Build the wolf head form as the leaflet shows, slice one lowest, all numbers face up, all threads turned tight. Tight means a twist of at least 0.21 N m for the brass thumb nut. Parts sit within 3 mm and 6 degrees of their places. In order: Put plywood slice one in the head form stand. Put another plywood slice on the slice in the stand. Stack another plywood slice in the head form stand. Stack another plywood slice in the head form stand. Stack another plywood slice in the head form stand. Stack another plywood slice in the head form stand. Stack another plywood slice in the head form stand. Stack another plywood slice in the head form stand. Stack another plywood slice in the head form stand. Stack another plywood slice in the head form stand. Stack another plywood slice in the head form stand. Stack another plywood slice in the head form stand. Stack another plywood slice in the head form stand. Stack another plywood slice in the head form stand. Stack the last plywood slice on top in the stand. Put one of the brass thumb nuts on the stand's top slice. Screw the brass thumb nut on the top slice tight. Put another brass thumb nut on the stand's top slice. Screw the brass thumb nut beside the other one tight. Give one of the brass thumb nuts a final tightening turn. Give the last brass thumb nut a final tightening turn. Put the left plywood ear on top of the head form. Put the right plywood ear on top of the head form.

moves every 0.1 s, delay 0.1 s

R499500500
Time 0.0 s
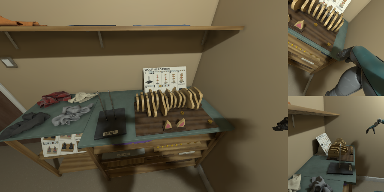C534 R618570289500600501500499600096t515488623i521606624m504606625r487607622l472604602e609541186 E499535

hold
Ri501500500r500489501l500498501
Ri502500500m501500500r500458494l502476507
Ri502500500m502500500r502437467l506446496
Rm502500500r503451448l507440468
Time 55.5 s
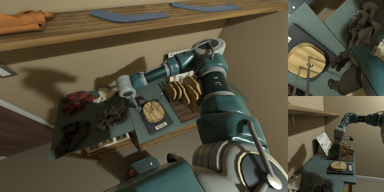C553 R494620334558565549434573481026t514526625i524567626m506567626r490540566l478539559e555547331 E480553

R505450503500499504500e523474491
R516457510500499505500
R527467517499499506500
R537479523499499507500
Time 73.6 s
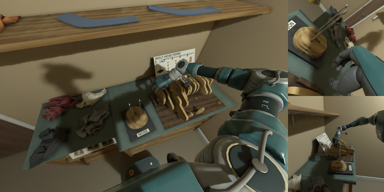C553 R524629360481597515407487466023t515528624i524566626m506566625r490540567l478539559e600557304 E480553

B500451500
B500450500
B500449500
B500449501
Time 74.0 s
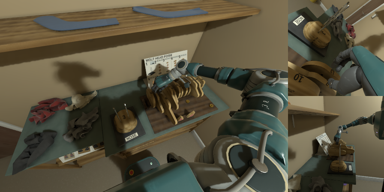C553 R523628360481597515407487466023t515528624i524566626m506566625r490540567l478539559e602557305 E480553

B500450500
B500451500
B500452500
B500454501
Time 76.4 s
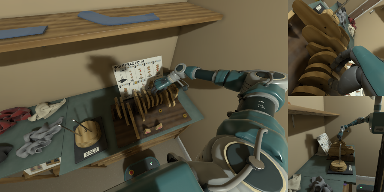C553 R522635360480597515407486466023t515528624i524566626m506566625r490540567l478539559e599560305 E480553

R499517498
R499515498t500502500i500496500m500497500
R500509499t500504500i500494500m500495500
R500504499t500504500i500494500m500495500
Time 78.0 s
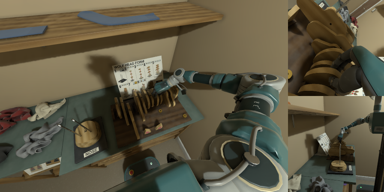C553 R524642358480597515407486466011t515533624i524558626m506559625r490540561l479540555e599562304 E480553

R506499481e510494489
R503503487r500501498l500501498e504496496
R501507493t501515495i499492497m500493497
R499506497t500505499i500497499m500498499r500500501l500500501
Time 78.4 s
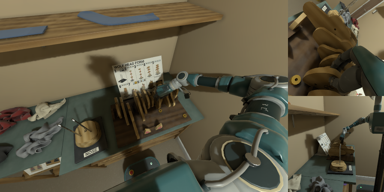C553 R526642352480597515407486467011t515533624i524558625m506559625r490540558l479540553e602560301 E480553

Rt500499500i500501500m500501500
Rt500499500i499501500
Rt500498500i499502500m500502500
Rt500498500i500502500m500502500
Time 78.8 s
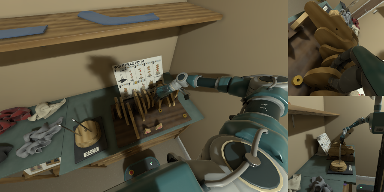C553 R526644351480597515407486466014t515531624i524560626m507560625r490540559l478540554e602561301 E480553

Rt500496500i500506500m500505500r500500501l500500501
Rt500497500r500500502l501499502
Rt500499500l500499504
Rr500500502l500499504
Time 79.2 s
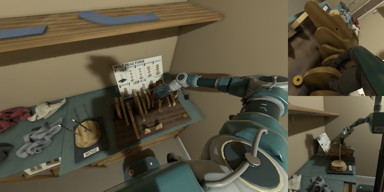C553 R526644351480597515407486466023t515527624i524565626m507565625r490540560l479540555e602561301 E480553

Rr500500502l500500503
R499499498r500500502
Rr500500502
Rr500500502l500500501
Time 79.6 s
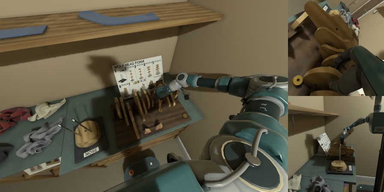C553 R526644351480597515407486466024t515527624i524566626m507566625r490540563l478539559e602561301 E480553

R499499499r500500502
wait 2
R499489499
R499479499
R500472498
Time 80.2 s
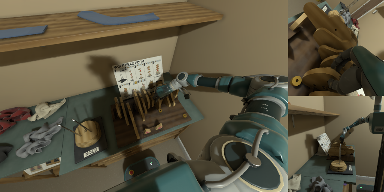C553 R526641351480597515407486466024t515527624i524566626m507566625r491540565l478539560e602560300 E480553

R501472499501500499500t500498500i500502500m500503500
R503478505503500498500
R506486512506500496500
R510494520509500494500
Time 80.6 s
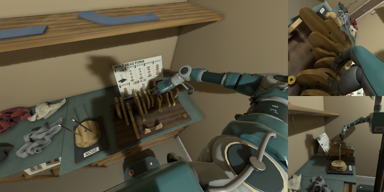C553 R527631353482597518407489466027t515526624i524568626m507568625r491540565l478539560e605557298 E480553

R513498526511500492500
R515500528513500492500
R515500527513500492500
R513499522511500493500
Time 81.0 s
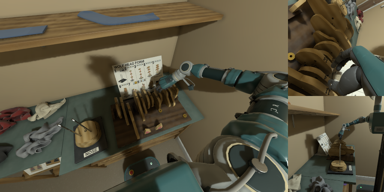C553 R533630365492594534406505466028t514525624i524568626m507569625r491540565l478539560e604556298 E480553

R508499516508500495500
R504499508505500497500
hold
hold
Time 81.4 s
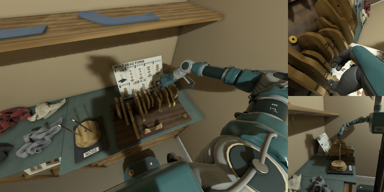C553 R537630371498590543407514466028t514525624i524568626m507569625r491540565l478539560e604556299 E480553

hold
hold
R499508498
R499517498
R499522498e495504506
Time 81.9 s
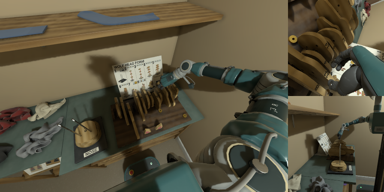C553 R537630371498590543407514466028t514525624i524568626m507569625r491540565l478539560e603556299 E480553

R499520498t501503500i500496500m500497500e495503506
R500512499500500500500t501506500i500494500m500495500
R502505499i500494500m500495500
R502500499t500505500i500494500m500495500
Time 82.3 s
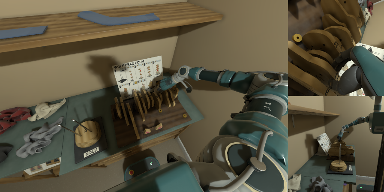C553 R537639371498590543407514466022t515528624i524565626m507566625r491540565l478539560e602558301 E480553

R502500499t500504500i500494500m500495500
Rt500499500i500497500m500495500
Ri500499499m500494500
Rm500494500
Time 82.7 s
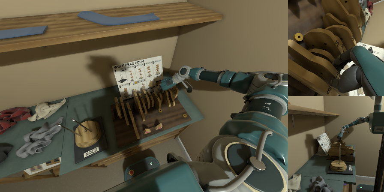C553 R538640371498590543407514466014t515530625i524560626m507560626r491540565l478539560e602558301 E480553

Rt500503499i500497499m500499499
Rt501512497i499494499m499498498l501500499
Rt501519494i498491497m499494496r500500497l501500497
Rt502522493i498489496m499491496
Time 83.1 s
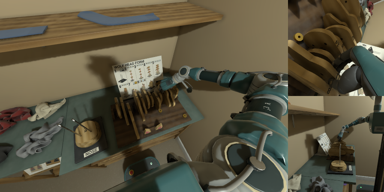C553 R538640371498590543407514466013t515530624i524558626m506558625r491540565l479539559e602558301 E480553

Rr500500497l501500497
Ri498489496r500500497l501501497
hold
Rr500500497l500500498
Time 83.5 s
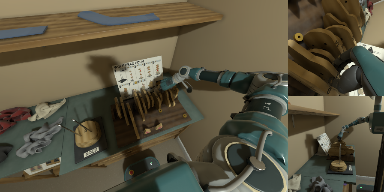C553 R538640371498590543407514466011t515531624i524558625m506557625r491540562l479539556e602558301 E480553

Rr499500497l500500498
hold
R499497498
R500493496t501520493r500501499l500501499
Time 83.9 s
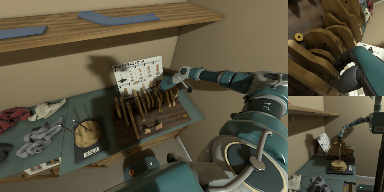C553 R538640371498590543407514466011t515531624i524558625m506557625r490540558l479540553e602558301 E480553

R502491491
R505493483
R507496477i498488496r500501499l500501499
R508498474
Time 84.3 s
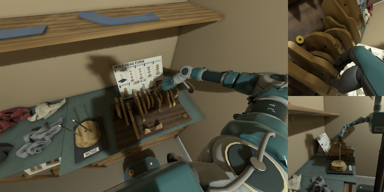C553 R539638368498590543407514466011t515531624i524558626m506557625r490540557l479541552e605557298 E480553

R508499474
R508500475r500502499
R508499475
R508499476
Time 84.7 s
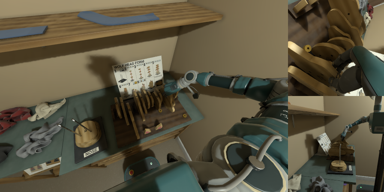C553 R543638358498590543407514466011t515531624i524558626m506557625r490542556l478542551e610555290 E480553

R506501480
R503506488
R500507494t501510497i499494498m500496498
Rt501500500i500501500m500499500
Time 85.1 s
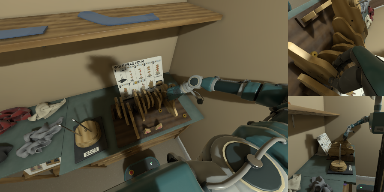C553 R546639350498590543407514466011t515531624i524558626m506557625r490543556l478542551e613554284 E480553

R497499498t500499500m500501500
R497499497t500499500i500502500m500502500
R497499497t500499500i500502500m500503500
Rt500498500i500503500m500503500
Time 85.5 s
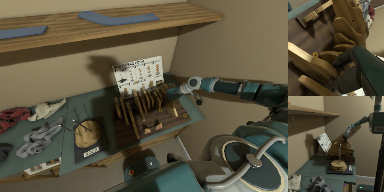C553 R545640350498590543407514466015t515529625i524559626m506559625r490543556l478542551e613554284 E480553

Rt500494500i500509500m500509500r500499504l500499501
Rt500495500l501498505
Rr500498507l500499504
Rl500499503
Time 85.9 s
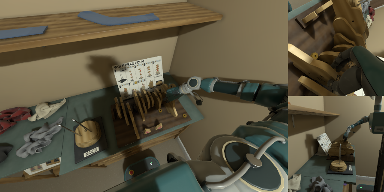C553 R545640349498590543407514466028t515524625i524567626m506567625r490542559l478540553e613554284 E480553

R499494499t500502500r499500503l500500502
R499484499r500500502
R498477501499500501500i500499500r500500502l500500502
R496477503497500502500
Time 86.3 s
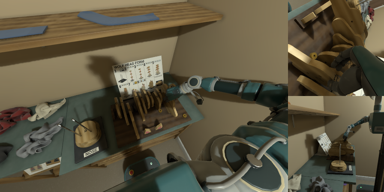C553 R545638350498590543407514466030t515524625i524569626m506568625r490541563l478540556e613554283 E480553

R493484509493500503500t500503499i500497499m500499499r500500501l501499502
R490492516489499504500t501509498i499495499m500496499r500500499l501500501
R486497522487499506500t500503500i500498500m500499500r500500501l501500501
R484499525485499507500t501507498i499496499m500497499r500500499l500500499e477505538
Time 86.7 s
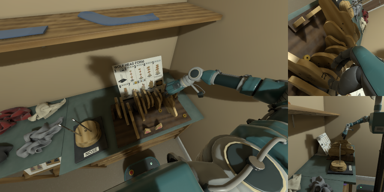C553 R542630354494594534407507465023t515529624i524566625m506567625r490541565l479539559e611554288 E480553

R483499526484499508500t500497501i500501500m500500501r500500501l500500501e473508538
R483498526485499508500e469510539
R484500524485499507500
R485499524486499507500
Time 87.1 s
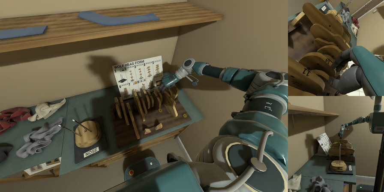C553 R535630364482598511408487464021t515530624i523565625m506566625r490540566l479539559e600558303 E480553

R486500520487500506500
R489500515490500504500
R493499509494500503500
hold
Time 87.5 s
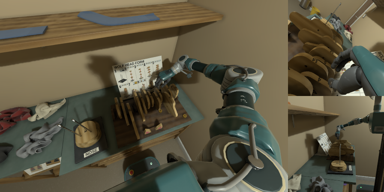C553 R529630372473596492410472467022t515528624i523565625m506566626r490541566l479539560e586563315 E480553

hold
hold
hold
R499507499500500499500
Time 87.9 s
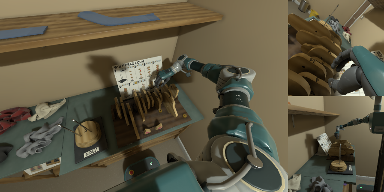C553 R529630373472595490410470468022t515528624i523565625m506566626r490541566l479539560e584564317 E480553

R499515499e493515502
R499520498500499499500e492521500
R500520498e491520501
R500520498500500500500
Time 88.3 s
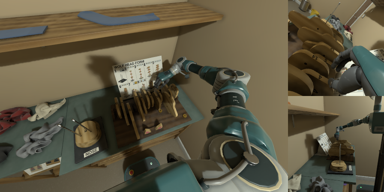C553 R529636373473596490410471467022t515528624i523565625m506566626r490541566l479539560e583569317 E480553

R499520498
R499519498e490516501
R499517498t500503500i500498500m500496499
R500511498t500505500i500496500m500494499
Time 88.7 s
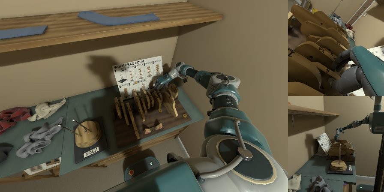C553 R529644373473596489410471467022t515528624i523565625m506566626r490541566l479539560e579575317 E480553

R498504498t500505500m500495500
Rt500504500i500496500m500496500
R499500498t500499500i500496500m500501500
Rt500507498i500498499m500497498r500500499l500500499
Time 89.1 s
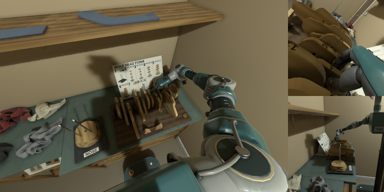C553 R528648373473596489410471467015t515532625i524562625m506561626r490541566l479539560e578577317 E480553

Rt501515495i499495498m500493497r500500497l500500497
R499500498t502521492i499492497m500491496
Rt502519493r500500497l501500497
Ri498491497m499490496r500500497l501501498
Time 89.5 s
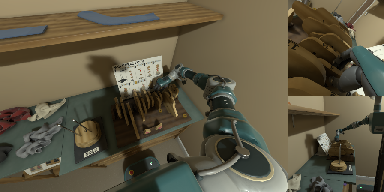C553 R528648373473596490410471467012t515534624i524561625m507561625r490540564l479539557e578577317 E480553

Rl501501498
R499498498r500500497l500500498
hold
R499498498r500500497l500500498
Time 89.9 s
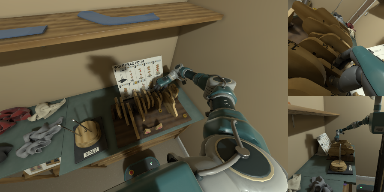C553 R528648373473596490410471467012t515534624i523561625m506561625r490540560l479540554e578577317 E480553

hold
hold
R500489498i499491497r499501499l500501499
R500479498501500500500
R500476495505501498500
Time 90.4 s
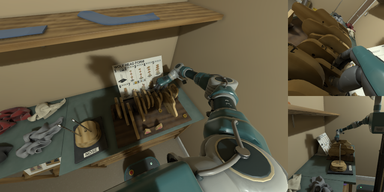C553 R529645373473596490410471467012t515534624i523561625m506561625r490541557l479541552e579576316 E480553

R500479492509502497500r500501499l500501499
R501480490512503496500
R502480488513503496500
R504472484510502497500r500501499
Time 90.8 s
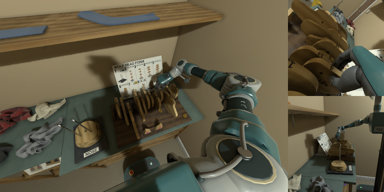C553 R529636371478597504408481467011t515534624i523561625m506560625r490542556l478542551e590570311 E480553

R505463479507501498500
R507456477
R507455477501500499500e520479479
R505456483
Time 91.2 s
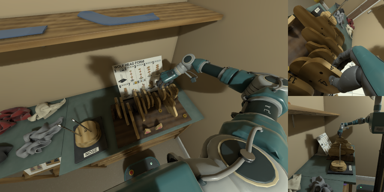C553 R532621363481597513407486467011t516534624i523561625m506560625r490543556l478542551e601561301 E480553

R502460489500500499500
R497471492501500494500
R492481493503500489500
R488488492504500485500
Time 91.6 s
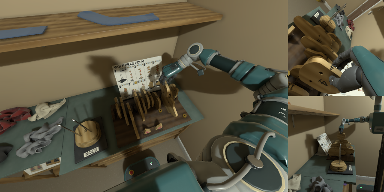C553 R532606359487598515406493467011t516534624i523561625m506560625r490543556l478542551e605556296 E480553

R488490491505500483500
R488490490506500482500
R488490491506501483500
R487491491506501483500
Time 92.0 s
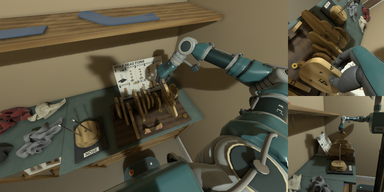C553 R529602356512597523407519467011t516534624i523561625m506560625r490543556l478542551e603554300 E480553

R487491491506500482500
R487491491506500482500
R488491491506501482500e481491520
R488491490505501482500
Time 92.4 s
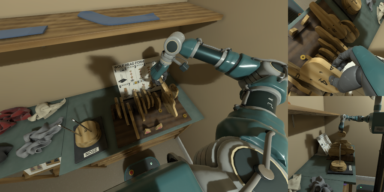C553 R524599353536588530415545471011t516534624i523561625m506560625r490543556l478542551e597553308 E480553

R488492490505500482500
R488493491506500482500
R487493491506501482500
R487494490506501482500t500517494m500492497
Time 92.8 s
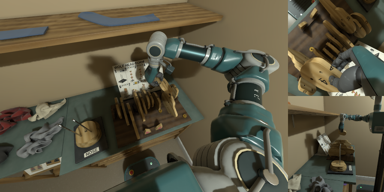C553 R521596350558573536430567476011t516534624i523561625m506560625r490543556l478542551e586550317 E480553

R486496489506500482500e466492519
R486498488506500482500e465488517
R485499488506501482500e461484516
R484500488506501482500e459481514
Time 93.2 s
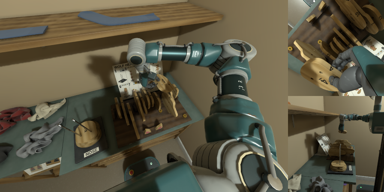C553 R516593346573555541448583482011t515534624i523561625m506560625r490543556l478542551e572545325 E480553

R484501488506500482500e457482512
R485502487505500483500e456484509
R486503488505501483500e454484506
R486503488506501483500e453485503
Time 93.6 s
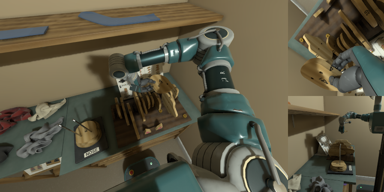C553 R510593341586527544474596491011t515534624i523561625m506560625r490543556l478542551e553538330 E480553

R486501489506500484500e456489501
R489501491504500487500e464492499
R493501493503501491500e475496499
R497500496502501495500e486498499
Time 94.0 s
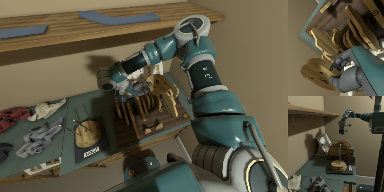C553 R506593338589505544495600498011t515534624i523561625m506560625r490543556l478542551e535532331 E480553

hold
hold
R499499498
hold
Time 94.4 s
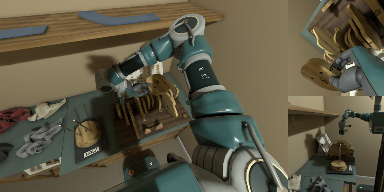C553 R505593337590502544498600499011t515534624i523561625m506560625r490543556l478542551e531532331 E480553

hold
R499500499
R499501499
hold
R499500498500500499500
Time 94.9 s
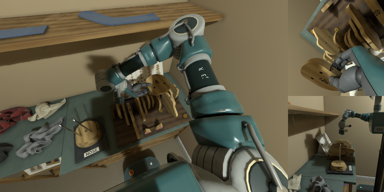C553 R505593337590502544498600499011t515534624i523561625m506560625r490543556l478542551e531532331 E480553

R499499498
hold
B500501500
B500506500
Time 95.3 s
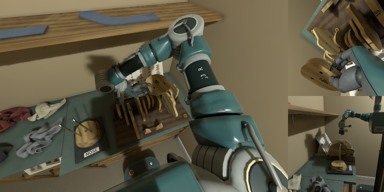C553 R505593337590502544499600499011t515534624i523561625m506560625r490543556l478542551e531532331 E480553

B500515500
B500524500
B500532500
B500538500
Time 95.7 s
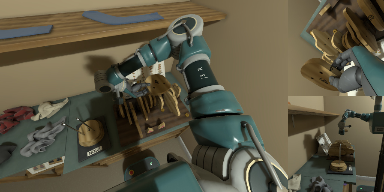C553 R504593337590502544499600499011t515534624i523561625m506560625r490543556l478542551e531532331 E480553

B500545500
B500550500
B500555499
B500559499
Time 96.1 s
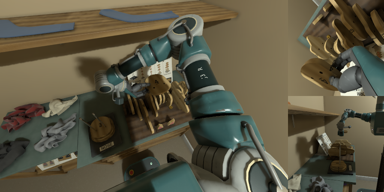C553 R504593337590502544499600499011t515534624i523561625m506560625r490543556l478542551e530532330 E480553

B500563500
B500566500
B500568500
B500568500
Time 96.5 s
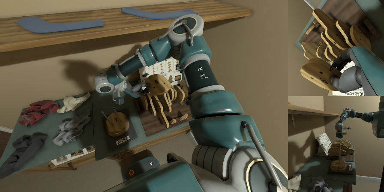C553 R505593337590502544499600499011t515534624i523561625m506560625r490543556l478542551e534532332 E480553

B500568500
B500566500
B500564499
B500561500
